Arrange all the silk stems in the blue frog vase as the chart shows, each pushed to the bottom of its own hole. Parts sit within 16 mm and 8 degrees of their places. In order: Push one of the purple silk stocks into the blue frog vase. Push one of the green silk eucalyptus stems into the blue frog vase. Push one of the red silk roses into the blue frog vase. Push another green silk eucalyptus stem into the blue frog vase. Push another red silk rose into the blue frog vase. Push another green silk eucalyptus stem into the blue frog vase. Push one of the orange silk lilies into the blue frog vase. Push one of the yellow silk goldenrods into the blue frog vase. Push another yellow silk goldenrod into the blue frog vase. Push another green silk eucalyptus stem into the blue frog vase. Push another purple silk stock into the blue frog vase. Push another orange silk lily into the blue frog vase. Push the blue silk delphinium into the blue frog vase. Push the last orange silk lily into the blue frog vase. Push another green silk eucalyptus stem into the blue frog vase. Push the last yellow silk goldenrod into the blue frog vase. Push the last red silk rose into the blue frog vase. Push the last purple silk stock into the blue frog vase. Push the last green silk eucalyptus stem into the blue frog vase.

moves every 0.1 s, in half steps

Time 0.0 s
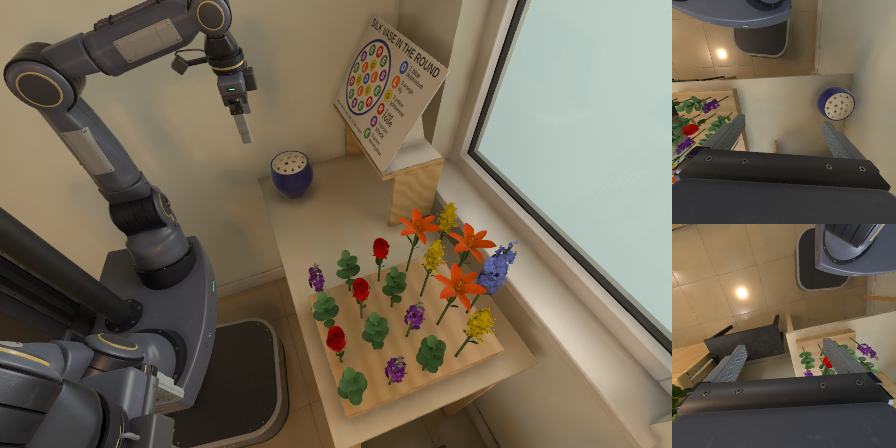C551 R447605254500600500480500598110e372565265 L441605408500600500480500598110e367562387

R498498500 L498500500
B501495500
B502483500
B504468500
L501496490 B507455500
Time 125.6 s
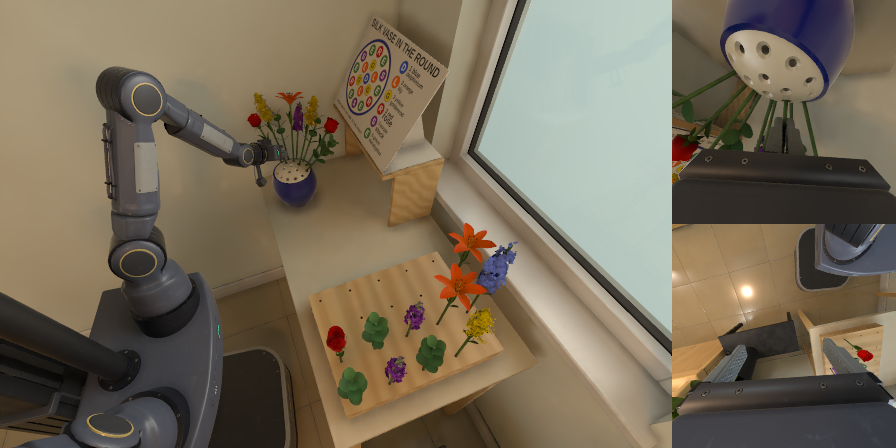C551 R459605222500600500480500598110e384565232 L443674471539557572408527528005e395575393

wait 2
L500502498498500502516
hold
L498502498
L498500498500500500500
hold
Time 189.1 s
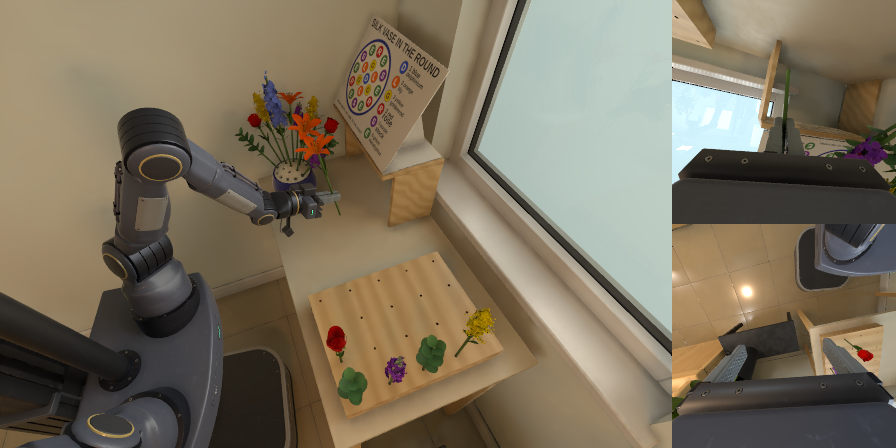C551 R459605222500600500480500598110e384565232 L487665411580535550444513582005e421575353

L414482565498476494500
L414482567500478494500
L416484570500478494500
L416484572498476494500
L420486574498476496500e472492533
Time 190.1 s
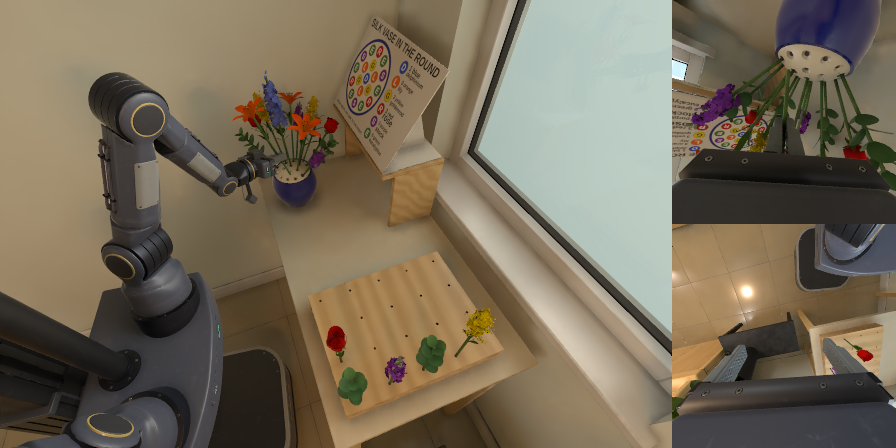C551 R459605222500600500480500598110e384565232 L445659451556530578417520552005e406570373

L457502552500486500500
L470504536500490500500
L483504523500494500500
L489502513
hold
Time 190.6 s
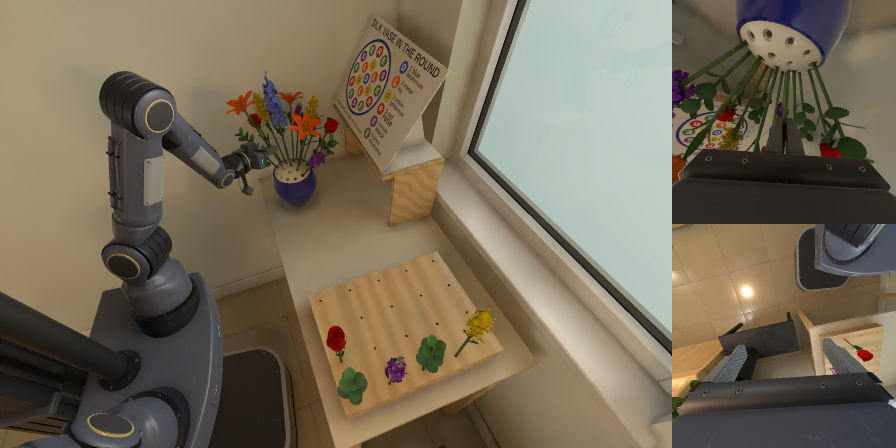C551 R459605222500600500480500598110e384565232 L438660460549530582413520545005e407572378

L498498500
hold
hold
L498502500
L500506500
L502508500
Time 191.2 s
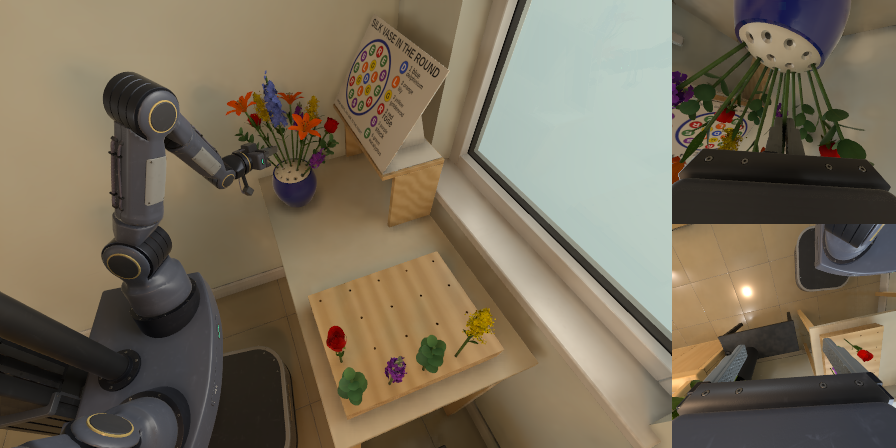C551 R459605222500600500480500598110e384565232 L438661460549530582413521545005e408573378

L500510500
L500512500
L502514500e528516504
L504518502
L506524502
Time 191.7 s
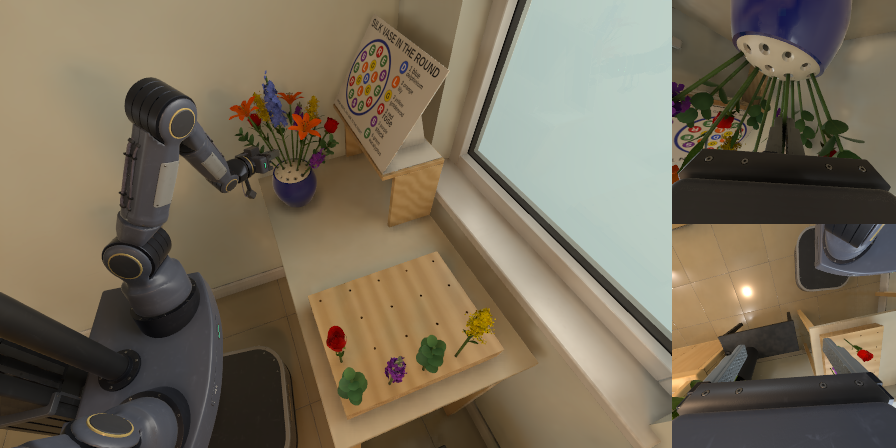C551 R459605222500600500480500598110e384565232 L439665461549530582413520545005e414577379

L508528500498500500500
L506526500
L506524500
L504522500
L504516500
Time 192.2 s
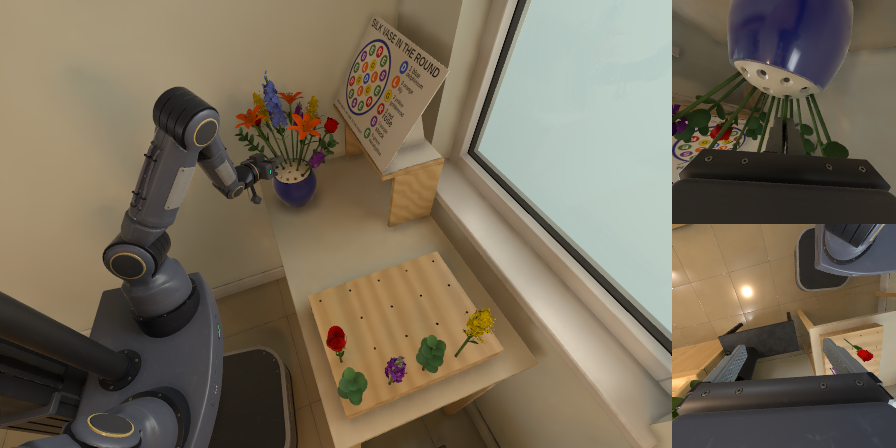C551 R459605222500600500480500598110e384565232 L441672462549530582413521545005e422583383

L502512500
L500506498
L500504498
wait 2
L500502500498500500516
L498500498
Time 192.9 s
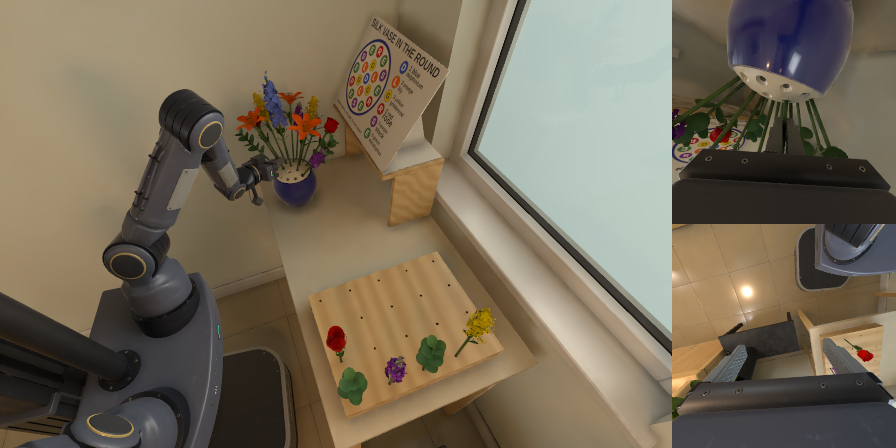C551 R459605222500600500480500598110e384565232 L441673462549530582413521544005e424585383

hold
hold
hold
hold
L494498492
L489498479
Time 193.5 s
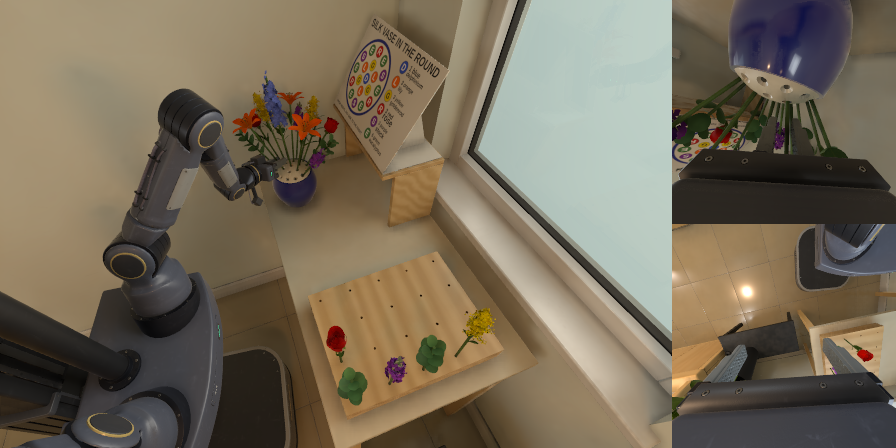C551 R459605222500600500480500598110e384565232 L441673461549530582413521544021e423584383

L486498463500502500500
L487502449502506500500
L506504432504514500500e513502485
L528506419504524500500e519508481
L547508414504532500500e523510481
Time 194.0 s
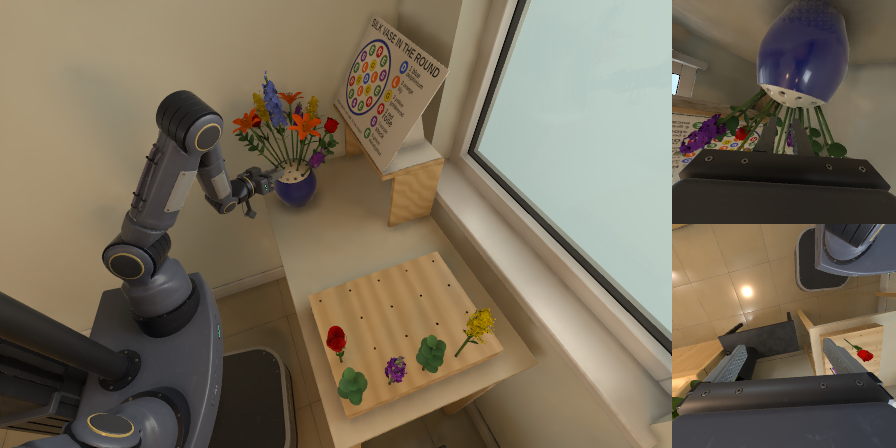C551 R459605222500600500480500598110e384565232 L442674446557529577418520554021e425584380

L557510413504536502500e525514481
L561510417506538502500
L560510421506538500500
L560510423504538500500
L560510421504538502500e523514477
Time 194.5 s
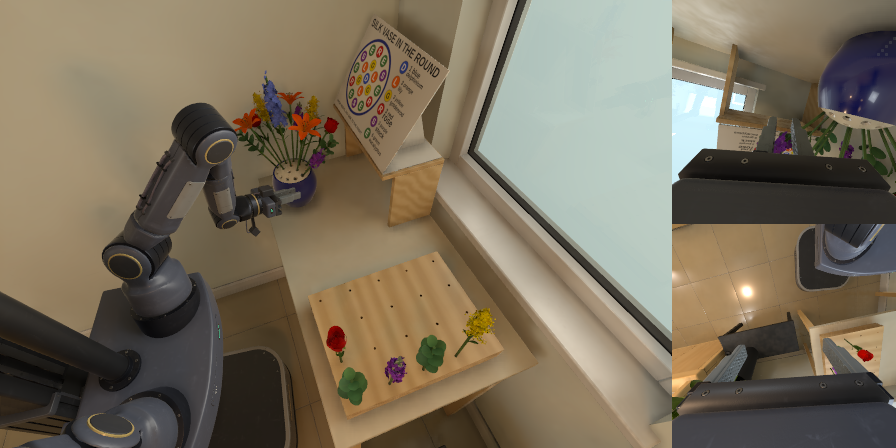C551 R459605222500600500480500598110e384565232 L459677423580527554441515579021e431588375

L558508423504536502500e521512473
L558510423504538502500e519512473
L556510423504538502500e517510475
L556510421504538502500e513506473
L556508423504536502500e511504473
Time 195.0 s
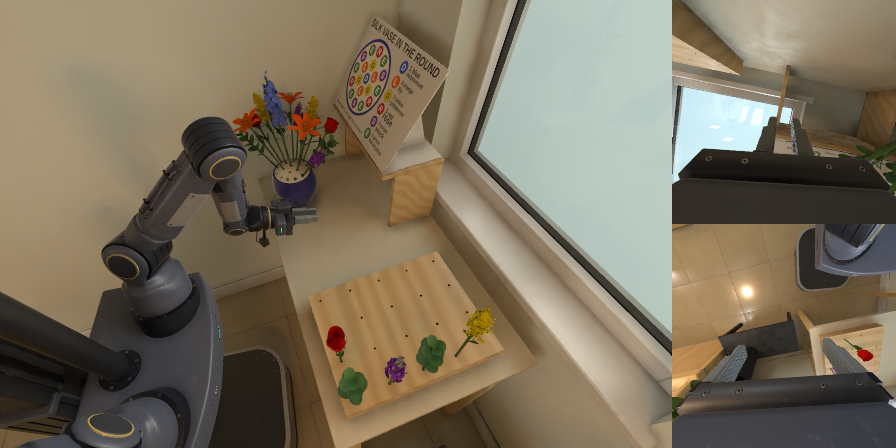C551 R459605222500600500480500598110e384565232 L475680402593528524472511595021e436590367

L556510421504538504500e510504470
L554510421504538504500e510504468
L554510419504538504500e508504468
L555508417504538504500e506502468
L555508415504538504500e508502466
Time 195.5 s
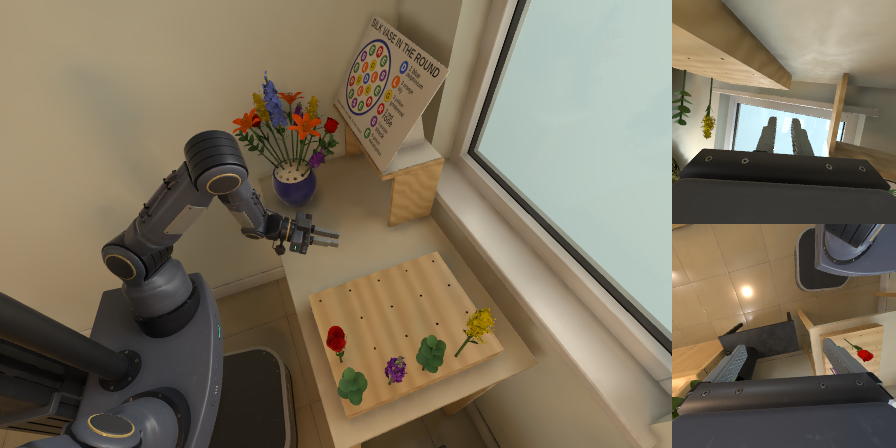C551 R459605222500600500480500598110e384566232 L491683379595531491507507600021e439591359

L553508415504536506500e506502466
L553508411506536506500e504504466
L555510409506536506500e506508464
L555508407506536506500e508510464
L555508407506536506500e510512466
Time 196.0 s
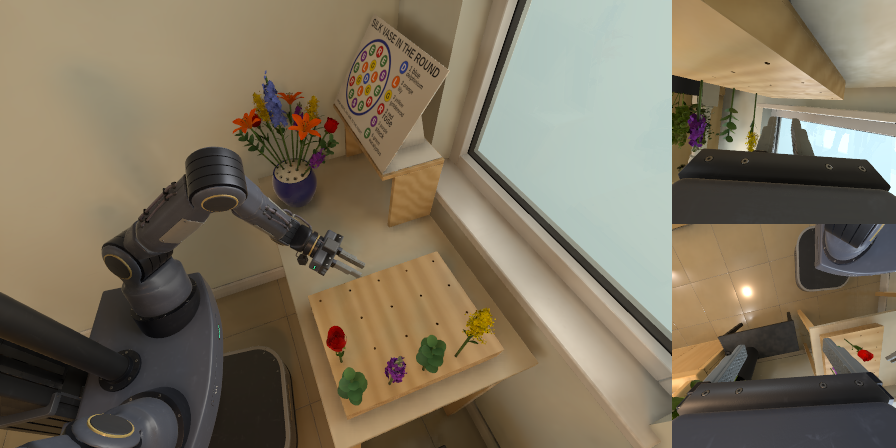C551 R459605222500600500480500598110e384565232 L506686355585537462539503592021e441593349

L555508405506536506500e510516466
L553510407508532506500e512522465
L553510409508530504500e514524465
L553510409506530504500e516530467
L551512409506528506500e518536469
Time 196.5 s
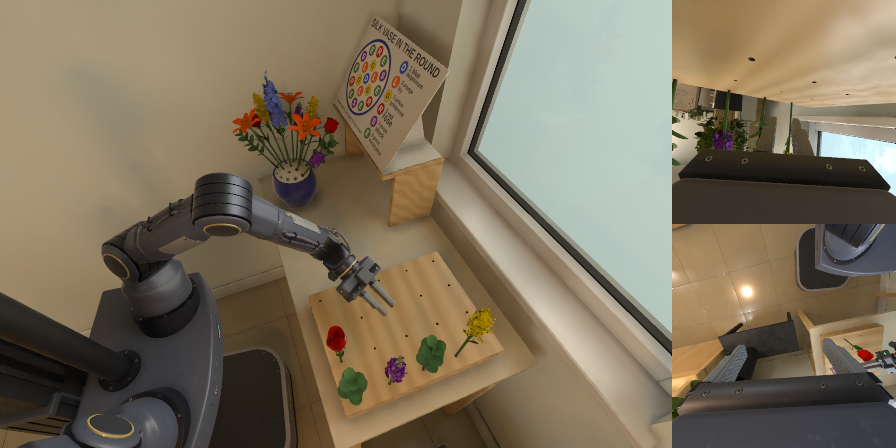C551 R459605221500600500480500598110e384565232 L522689329567544441566501575021e444599339

L547512412506524504500e518538469
L542512420506522502500e518540471
L535512436504518502500
L527510451502512502500
L516506469502508500500
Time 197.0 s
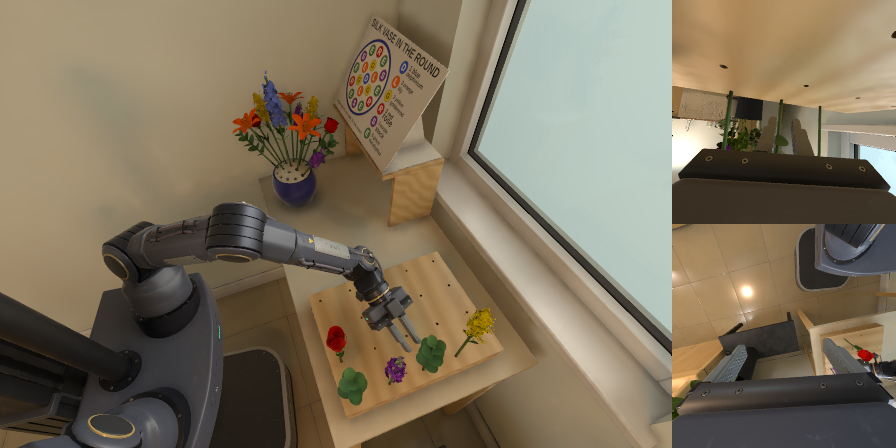C551 R459605221500600500480500598110e384565232 L533693309553549431579500561021e449609333

L509502480
L502500492500502500500
hold
L498498502
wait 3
L498498504
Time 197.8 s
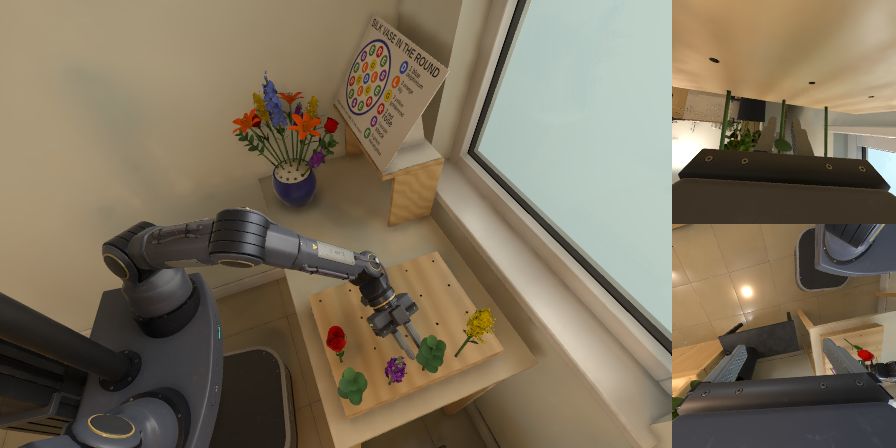C551 R459605221500600500480500598110e384565232 L535694306551550430580500559021e449611332

hold
L498498504
hold
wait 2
L500502496
L505508490
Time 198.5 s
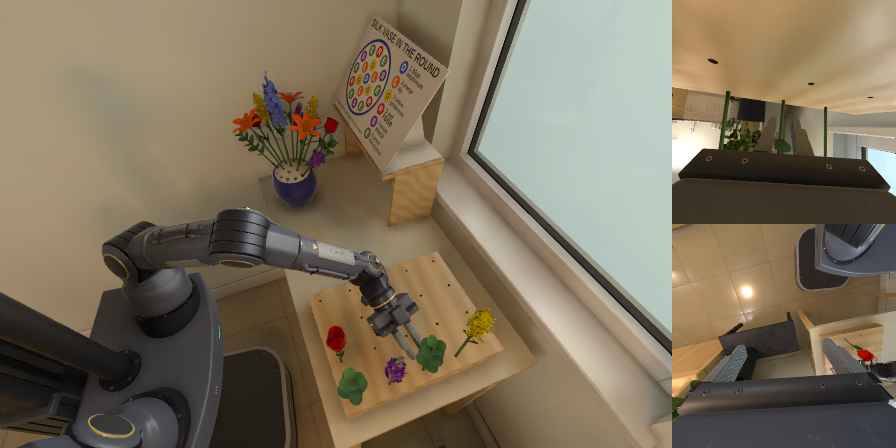C551 R459605221500600500480500598110e384565232 L535694305551550430580500559021e449611332

L511514481
L517514473
L517512473
L515506477500500500479
L511502483
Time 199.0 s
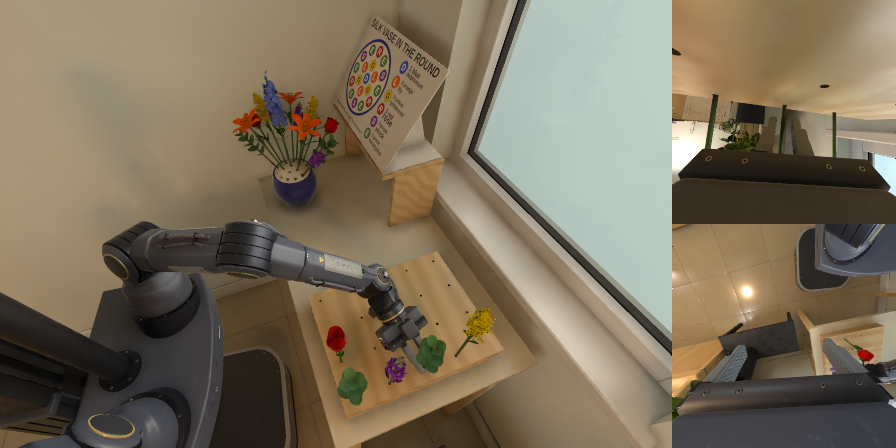C551 R459605221500600500480500598110e384565232 L540698299551550430581500559021e451617330

L507500490
L502498496
hold
hold
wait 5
L498488502
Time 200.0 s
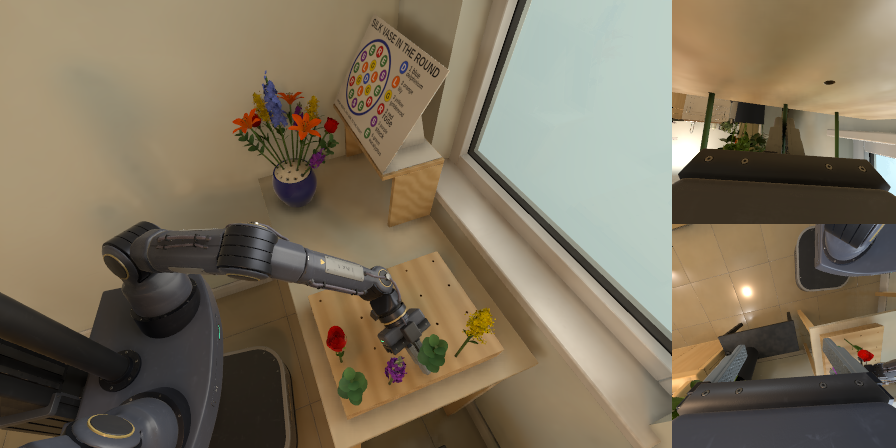C551 R459605221500600500480500598110e384565232 L540698298551550430581501559004e451618329

L498474502
L498454502
L498440502e482466491
L498438502
L498448502500500498500
